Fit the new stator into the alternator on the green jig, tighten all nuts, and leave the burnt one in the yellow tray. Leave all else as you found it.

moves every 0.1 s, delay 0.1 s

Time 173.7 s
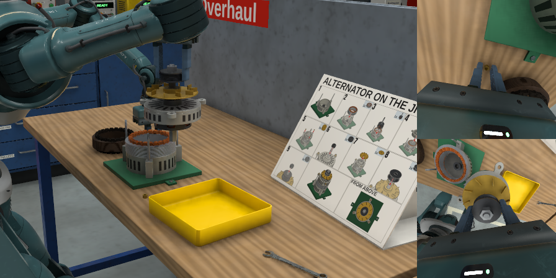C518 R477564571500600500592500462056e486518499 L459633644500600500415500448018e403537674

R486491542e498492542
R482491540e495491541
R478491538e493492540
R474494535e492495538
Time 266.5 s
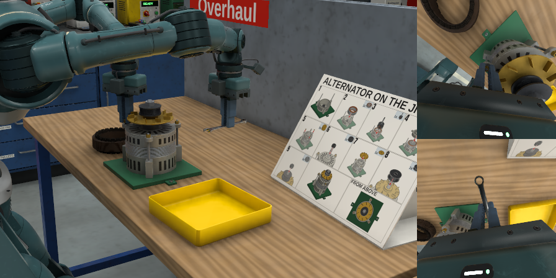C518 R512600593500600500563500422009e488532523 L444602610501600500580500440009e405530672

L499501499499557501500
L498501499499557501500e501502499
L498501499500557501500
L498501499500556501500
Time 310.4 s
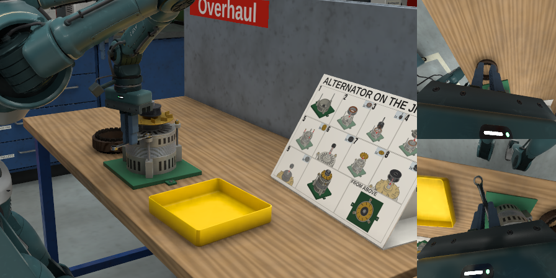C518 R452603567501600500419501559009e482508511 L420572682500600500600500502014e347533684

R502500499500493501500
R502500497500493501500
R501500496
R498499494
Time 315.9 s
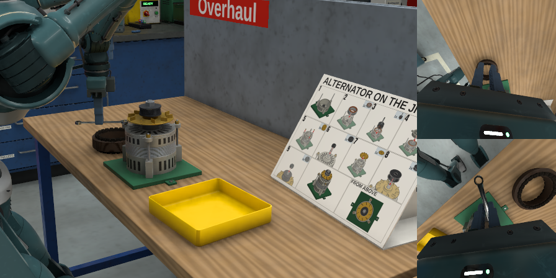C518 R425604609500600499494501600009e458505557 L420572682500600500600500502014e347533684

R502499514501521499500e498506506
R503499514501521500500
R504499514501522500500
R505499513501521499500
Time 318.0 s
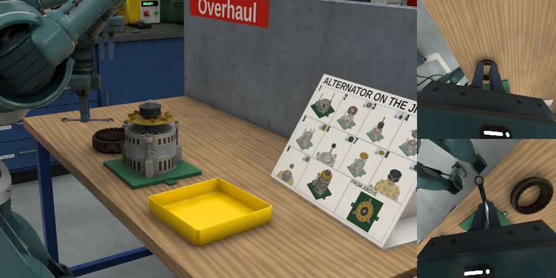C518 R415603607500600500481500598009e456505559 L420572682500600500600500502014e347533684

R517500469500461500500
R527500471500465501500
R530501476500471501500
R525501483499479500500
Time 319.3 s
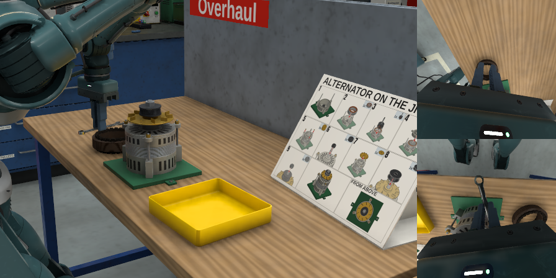C518 R429603592500600500426500568009e471507544 L420572682500600500600500502014e347533684

R502500506
R503501508
R503501508
R503501506
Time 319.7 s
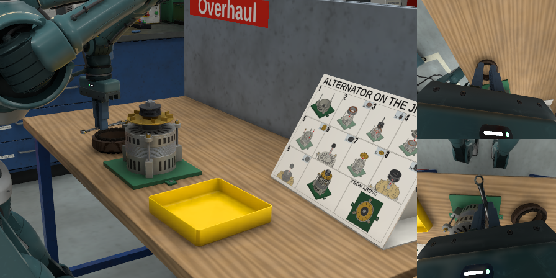C518 R430603595500600500426500568009e471508545 L420572682500600500600500502014e347533684

R503501505
R503501505
R503500506
R501500503
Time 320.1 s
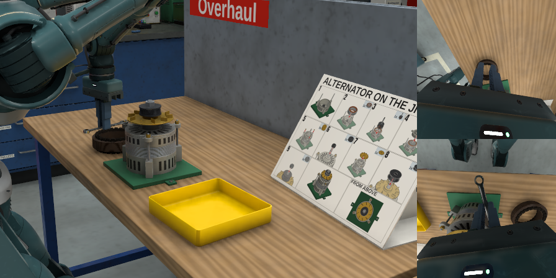C518 R431603597500600499427500568009e471509546 L420572682500600500600500502014e347533684

hold
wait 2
R499500501500501500500
R497500504500508500500
R494500507500514500500
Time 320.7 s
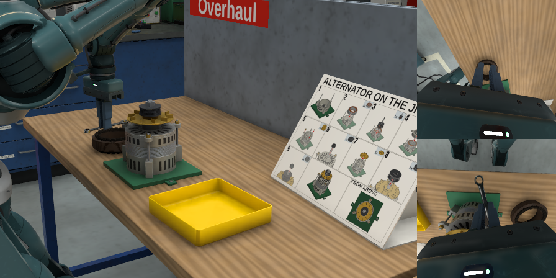C518 R431603598500600500428500569009e470509547 L420572682500600500600500502014e347533684

R493500508500517500500
R492500510501520501500
R492500512501522501500
R493500512501522501500
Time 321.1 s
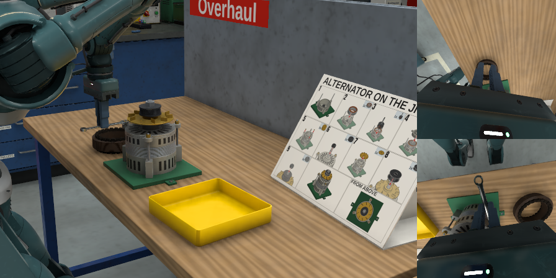C518 R429604601500600499445501584009e467508550 L420572682500600500600500502014e347533684

R494499513501522501500
R494499513501522501500
R495499514501522500500
R496499514501522500500
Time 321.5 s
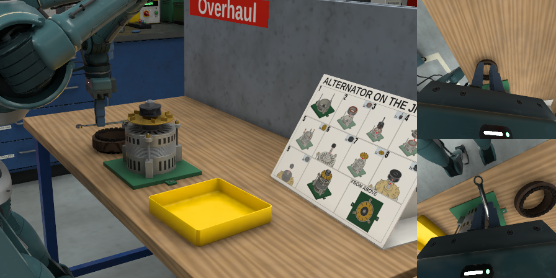C518 R427604604500600499469501595009e463507554 L420572682500600500600500502014e347533684

R497499515502523501500
R498499515502523501500
R499499515502523501500
R500499516501523500500
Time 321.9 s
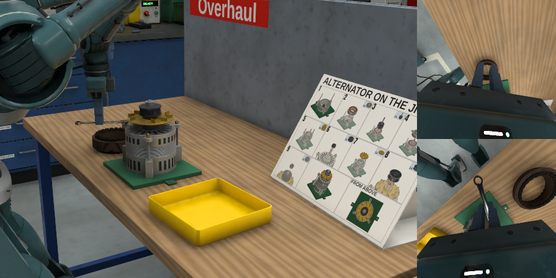C518 R426604609500600499494501600009e460507557 L420572682500600500600500502014e347533684

R501499516501524500500
R502499515502523500500
R502499511502516500500
hold
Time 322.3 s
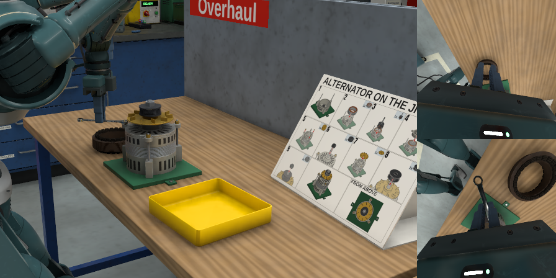C518 R426604613500600498519502598009e457507559 L420572682500600500600500502014e347533684

hold
R501499501502498500500
R500499497502492500500
R498499496501492500500
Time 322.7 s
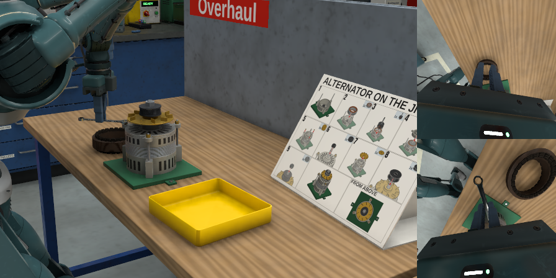C518 R426604613500600500516500599009e458507558 L420572682500600500600500502014e347533684

R496499497
R494499498
R492498498
R490498498
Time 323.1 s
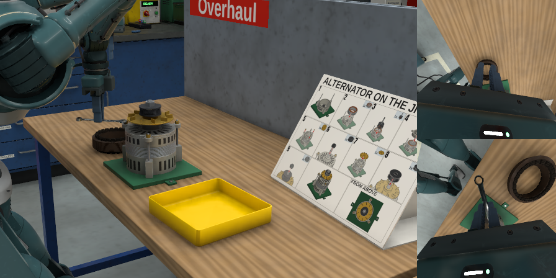C518 R424603612500600500511500599009e457506558 L420572682500600500600500502014e347533684

R489498498500499500500
R484498497500493500500
R478499495500485500500
R474501490500475500500
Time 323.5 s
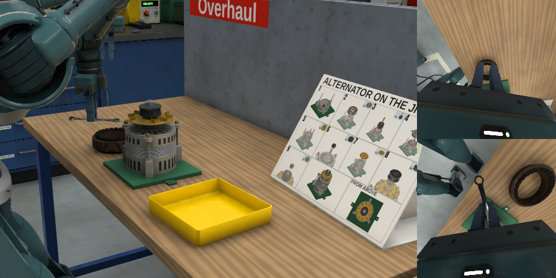C518 R418602611500600500504500600009e454505560 L420572682500600500600500502014e347533684

R474501484500467500500
R487500479500465500500
R504500476499466501500
R523500474499468501500
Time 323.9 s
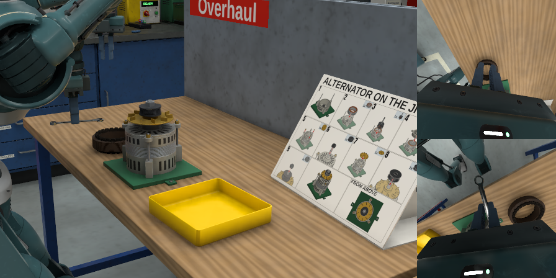C518 R410603604500600500458500591009e457506558 L420572682500600500600500502014e347533684

R536501473500470500500
R540500477500474500500
R537500482500479500500
R528500488499486500500
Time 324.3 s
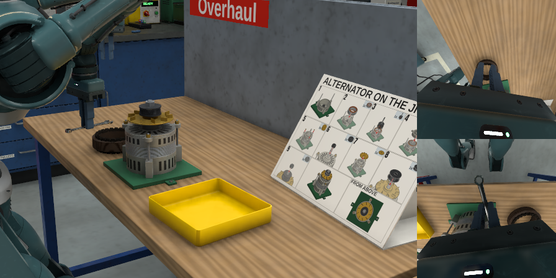C518 R425603593500600500425499566009e470507545 L420572682500600500600500502014e347533684

R518500493500492500500
R508500497500496500500
hold
hold
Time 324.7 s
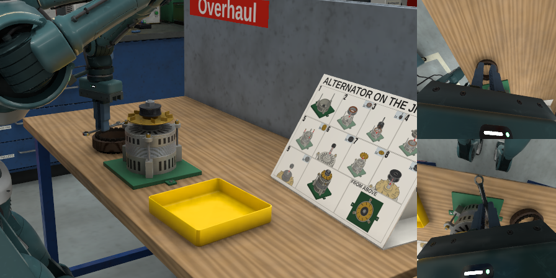C518 R431603591499600500418499558009e473508541 L420572682500600500600500502014e347533684

hold
hold
R502500503500499499500
R504501507500498499500
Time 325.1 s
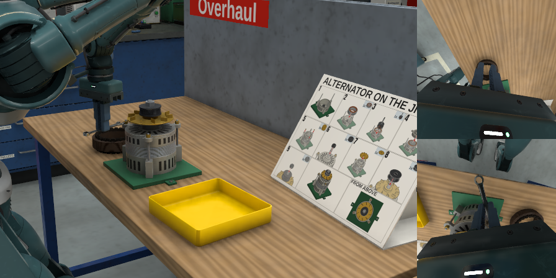C518 R431603591500600500418500557009e473508541 L420572682500600500600500502014e347533684

R505501508500498500500
R504501508
R502501507
R501502506
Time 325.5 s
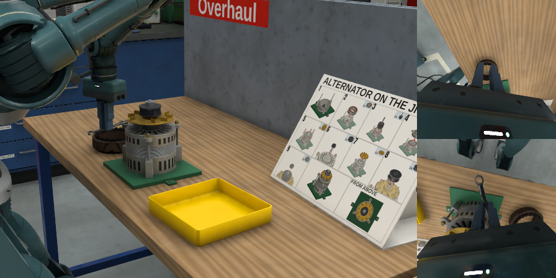C518 R433603594500600500417500556009e473510543 L420572682500600500600500502014e347533684

R502501505
R502500505
hold
hold
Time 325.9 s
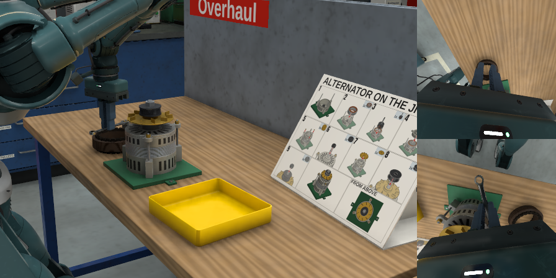C518 R434604596500600500417500556009e473510543 L420572682500600500600500502014e347533684

hold
R500500500
R499500501500501500500
R496500504500508500500
R493500506500515500500
R491500508500519500500
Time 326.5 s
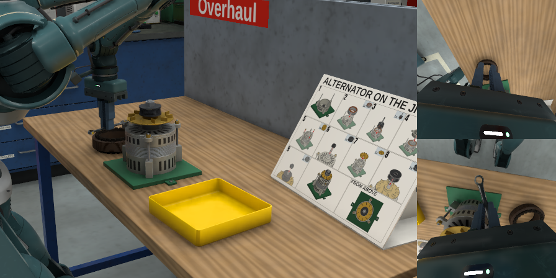C518 R432604597501600500423501564009e471510545 L420572682500600500600500502014e347533684

R491499509500520501500
R489499512501524501500
R489499513501525501500
R490499514501525501500
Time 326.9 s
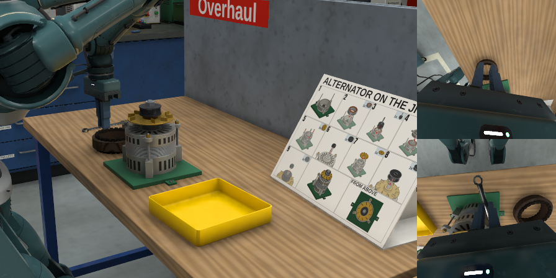C518 R430604600502600499442502581009e468509549 L420572682500600500600500502014e347533684

R491499515502525502500
R492499516502525502500
R493499516502525501500
R494499517502525501500
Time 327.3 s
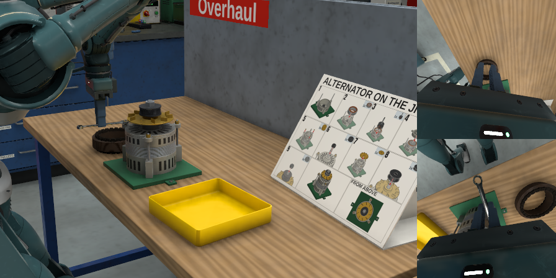C518 R427604604501600498466502594009e464508553 L420572682500600500600500502014e347533684

R495499518502526501500
R497499519502526501500
R498499519503526501500
R499499519503526501500
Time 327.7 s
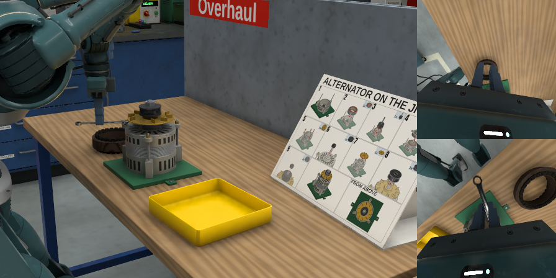C518 R426604608501600498494502600010e461508557 L420572682500600500600500502014e347533684

R500499519503525500500
R501499515503518500500
R501499511
hold
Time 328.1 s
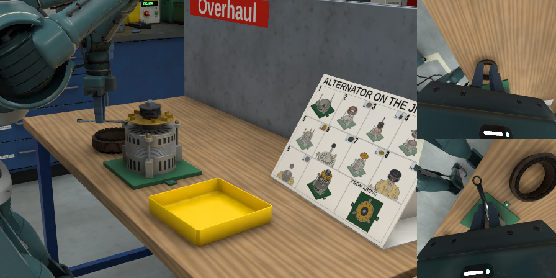C518 R426604611500600498511502599010e459508558 L420572682500600500600500502014e347533684

hold
R502499512503513500500
R502499515503518500500
R502499514503515500500
R502499511
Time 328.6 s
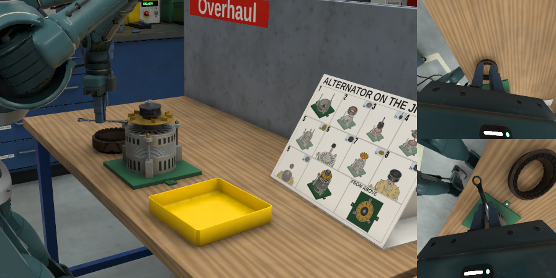C518 R426604613500600498520502598010e458508559 L420572682500600500600500502014e347533684

hold
hold
R503499513503512500500
R504499516503517500500
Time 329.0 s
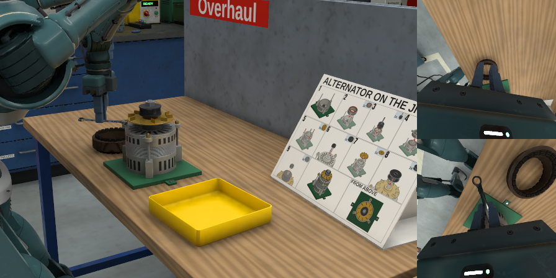C518 R426604613500600498524502597010e457508560 L420572682500600500600500502014e347533684

R504499515503515500500
hold
hold
R505499513503512500500
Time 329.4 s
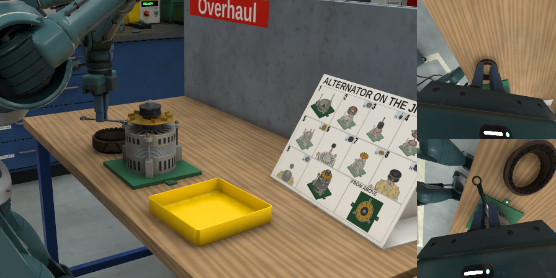C518 R426604615500600497531503595010e457508560 L420572682500600500600500502014e347533684

R506499516503516500500
R506499516504515500500
L500502502500500500500
hold
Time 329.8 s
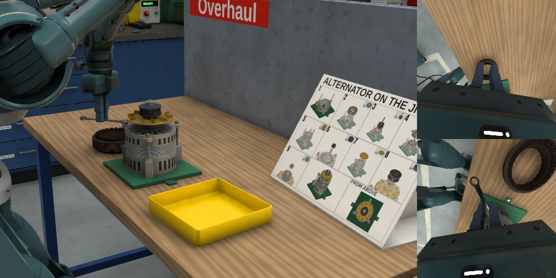C518 R426604615499600495538504592011e456509561 L420572681500600500600500502014e347533684

hold
R504498512505501500500 L501501503
R502498507505494500500
R501498503505489500500
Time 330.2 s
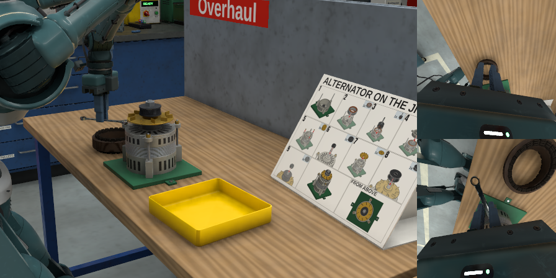C518 R426604615500600497531503595010e457508560 L420572682500600500600500502014e347533684

R500498499504489500500
R498498498502493500500
R496498499
R494499500
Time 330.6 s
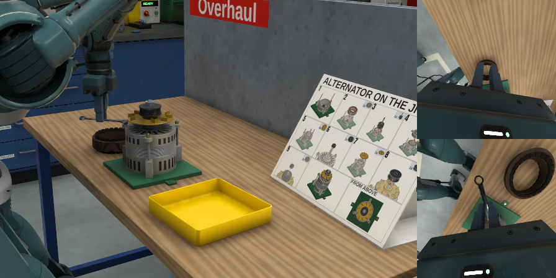C518 R425603614500600500521500598009e458507559 L420572682500600500600500502014e347533684

R492499500
R490498500
R490496500500498500500
R494491499500489500500
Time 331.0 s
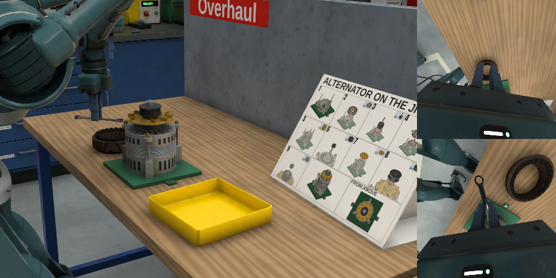C518 R422602614500600500520500598009e456506560 L420572682500600500600500502014e347533684

R499485500500478500500
R505478503500466500500
R509473506500457500500
R513473508500453500500
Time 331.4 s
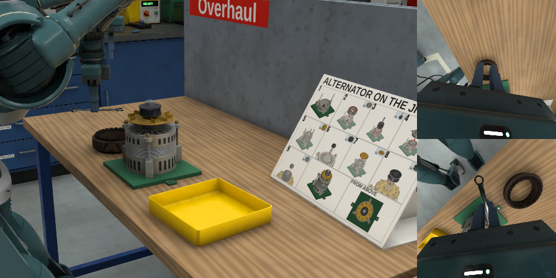C518 R423594615500600500475500597009e460507557 L420572682500600500600500502014e347533684

R518476511500451500500
R523482514500451500500
R526487515500451500500
R528492515500451500500
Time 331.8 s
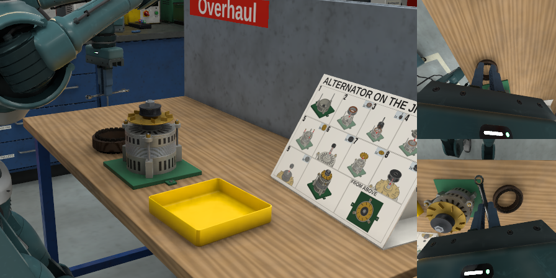C518 R432585620500600500417500556009e465513555 L420572682500600500600500502014e347533684

R529495515500450500500
R529499514500450500500e506514501
R530501513501451500500
R531504512501450500500
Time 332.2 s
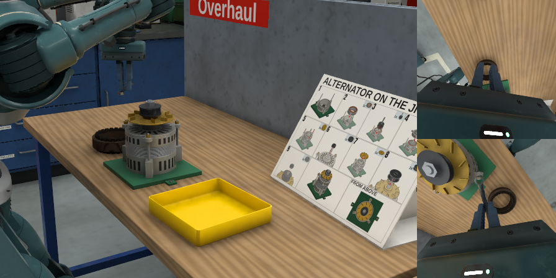C518 R444584626500600500401500488009e469519555 L420572682500600500600500502014e347533684

R531505511500450500500
R531507509500451500500
R531508508501451500500
R531509506501450500500
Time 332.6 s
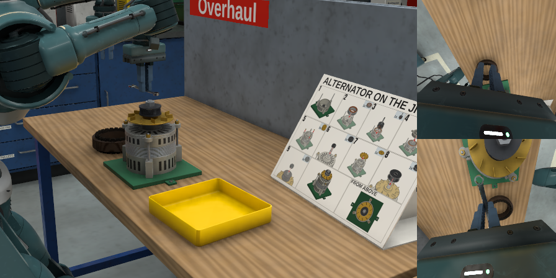C518 R458587630500600500434500425009e471527556 L420572682500600500600500502014e347533684

R531510506500450500500
R531511505500451500500
R530512503500451500500
R530513502501450500500
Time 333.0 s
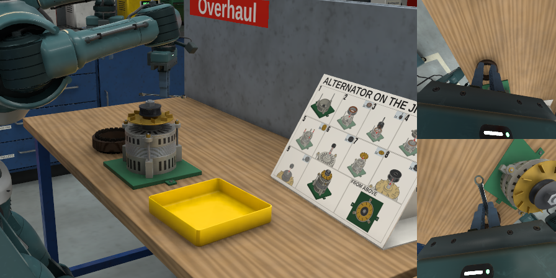C518 R471592632499600500500500400009e472533557 L420572682500600500600500502014e347533684

R529514502501450500500
R529516501501451499500
R527517500500452499500
R522517500500457500500
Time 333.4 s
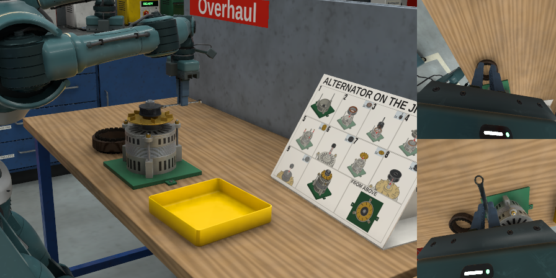C518 R483599633500600500565500424009e471539558 L420572682500600500600500502014e347533684

R516515500500465500500
R509509500500480499500
hold
R499500500500499500500
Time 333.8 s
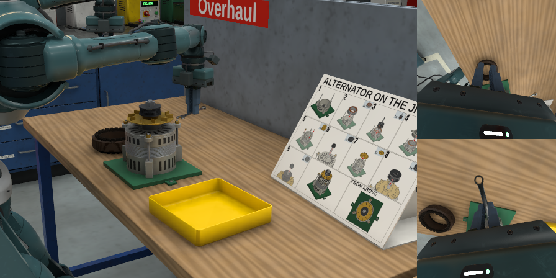C518 R488603633500600500586500449009e470542559 L420572682500600500600500502014e347533684

hold
hold
R498500497
R497500494
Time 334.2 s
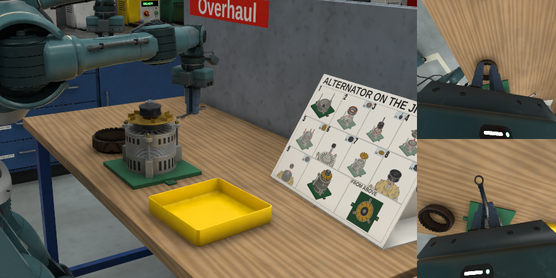C518 R487603632500600500586500449009e471542559 L420572682500600500600500502014e347533684

R497500493
R497501493
R498501493
R498501494
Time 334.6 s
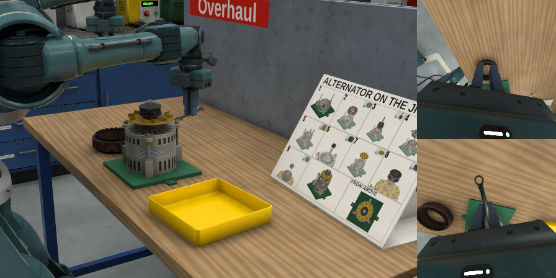C518 R486603629500600500586500449009e474542555 L420572682500600500600500502014e347533684

R498501494
R498500495
R499500497500501500500
hold
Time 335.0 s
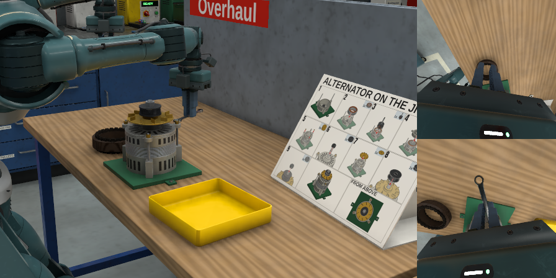C518 R486603627500600500586500449009e476541553 L420572682500600500600500502014e347533684

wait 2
R500500500500501500500
R503500497500508500500
R507500495500516500500
R508500493500520501500
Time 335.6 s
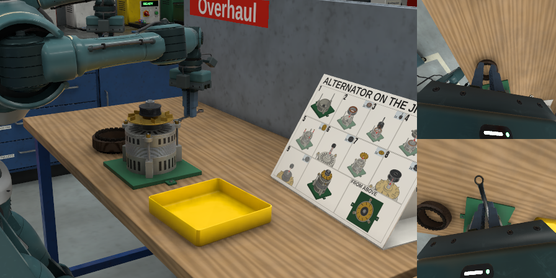C518 R487604626500600500582500443009e477541552 L420572682500600500600500502014e347533684

R509499492500521500500
R510498490500524499500e506495492
R510499488500525499500e507495490
R509499487499525500500e506495491
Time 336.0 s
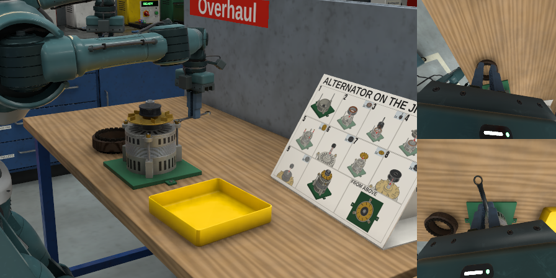C518 R490604624500600500566500424009e479541549 L420572682500600500600500502014e347533684

R508499486499525500500
R507499486499525500500
R506499485499525500500
R505499484498526500500
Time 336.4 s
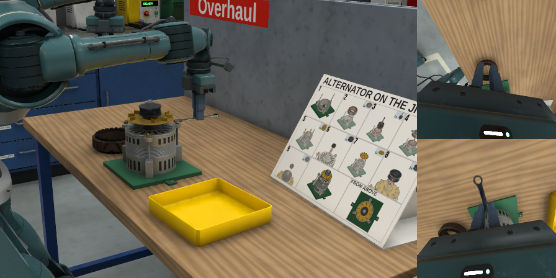C518 R493604620500600501541501409009e481539544 L420572682500600500600500502014e347533684

R504499484498525500500
R502499483498525500500
R501499483498526500500
R500499483498525501500
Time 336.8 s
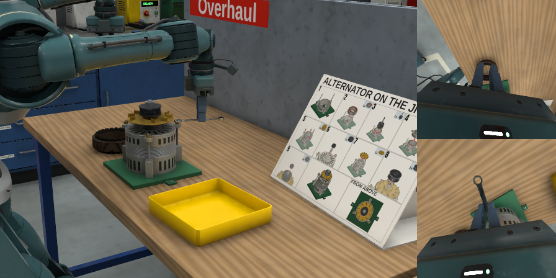C518 R494604616500600501513501401009e484538539 L420572682500600500600500502014e347533684

R499499483498525501500
R497499482498525501500
R496499482498525501500
R494499483498525501500
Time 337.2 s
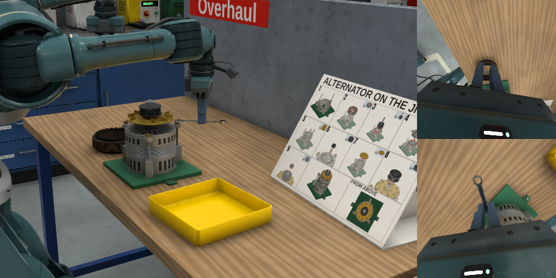C518 R495604611501600502484502401009e486537534 L420572682500600500600500502014e347533684

R493499483498526502500
R492499483498525502500
R491499484497524502500
R492499488497517502500
